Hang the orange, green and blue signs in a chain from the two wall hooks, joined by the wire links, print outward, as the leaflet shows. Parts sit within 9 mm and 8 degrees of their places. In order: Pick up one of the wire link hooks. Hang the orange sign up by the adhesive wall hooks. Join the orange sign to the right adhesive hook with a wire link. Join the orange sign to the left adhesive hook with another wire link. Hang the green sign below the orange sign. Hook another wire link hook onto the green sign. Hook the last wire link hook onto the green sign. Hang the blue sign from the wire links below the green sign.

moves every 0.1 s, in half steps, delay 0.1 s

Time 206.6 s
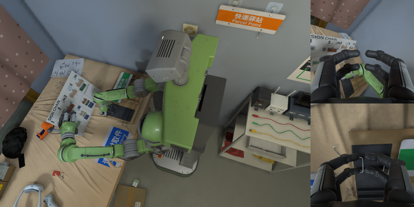C564 R380847401493600503534500594011t518486630i518513630m482513631r482487631e459763402 L362733350465525590560431542010t518514631i518487631m482487631r482514631e450757305

R501518502
R501518502
R501514502
hold
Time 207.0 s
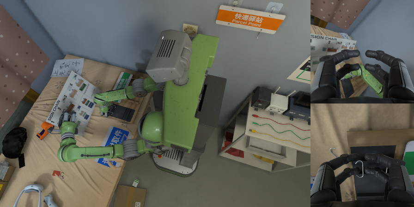C564 R380851401493600503535500594011t518486630i518513630m482513631r482487631e458763402 L362733350465525590559431542010t518514631i518487631m482487631r482514631e450757305

hold
L504498501
hold
Rt500503500i500497500m500497500r500503500
Rt500505500i500495500m500495500r500505500
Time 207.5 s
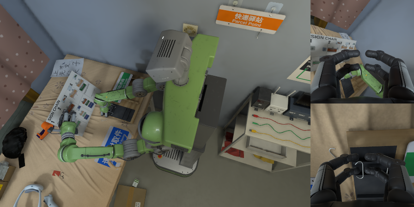C564 R380851401492600503535500594011t518486630i518513630m482513631r482487631e458763402 L362733350465525590560431542010t518514631i518487631m482487631r482514631e450757305

Rt500505500m500495500r500505500
Rt500504500i500495500m500495500r500505500
Rt500503500i500495500m500495500r500505500
Rt500503500
